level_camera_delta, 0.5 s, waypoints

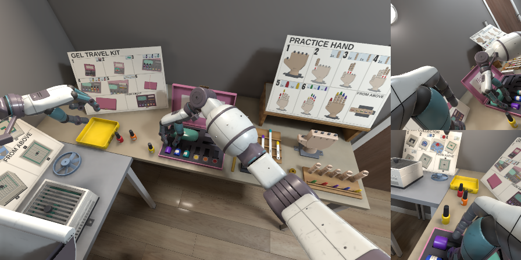R -112 706 443, -12 91 -40, -96 0 29, 9, tips 21 37 153, 24 78 155, 9 56 78. L -358 478 411, 31 91 29, -67 42 -61, 19, tips 21 -30 153, 23 -85 155, 8 -54 93. Base. Head 13 54. Camera 743, 0 81 58, 100 0 0

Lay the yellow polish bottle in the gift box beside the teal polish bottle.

R486453491516502492509t500494500i498507500m500499507 L500500500499500501501t500500500i500501500m500499500 B499500500
